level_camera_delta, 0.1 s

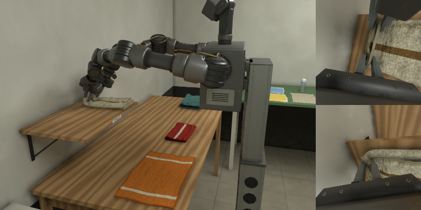R -372 424 1546, -51 86 -8, 83 47 -29, 16. L -402 423 1458, -36 85 38, 84 47 -28, 16. Base. Camera 765, -1 31 95, 100 2 0

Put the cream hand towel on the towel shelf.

R495496501500500502516 L494496502500500501516 B500500500
